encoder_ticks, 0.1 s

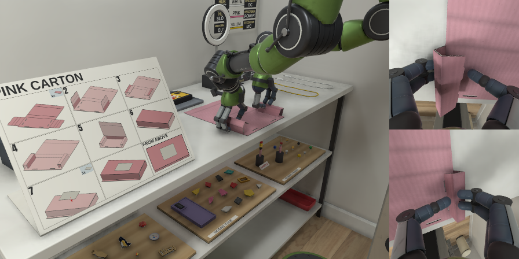R joints -8 -5 86 18 -78 98, 413 -194 28, -2 -37 -93, -5 -93 37, 10, tips 0 -14 129, 12 14 131, -12 13 131. L joints -21 4 70 43 -65 92, 430 9 0, 1 -1 -100, -5 -100 1, 42, tips 0 31 126, 12 -28 130, -12 -28 130. Torso joints 806. Base. Camera -123 840 429, 60 -69 -40, -76 -65 0
1960,1990,3029,2254,1160,3159,10,0,-14,129,12,14,131,-12,13,131,1804,2088,2841,2537,1309,3095,42,0,31,126,12,-28,130,-12,-28,130,806,0,0,2048

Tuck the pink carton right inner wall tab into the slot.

1962,1992,3022,2256,1163,3156,10,0,-14,129,12,13,131,-12,13,132,1800,2092,2817,2526,1321,3096,42,0,33,129,12,-27,130,-12,-27,130,804,0,0,2048
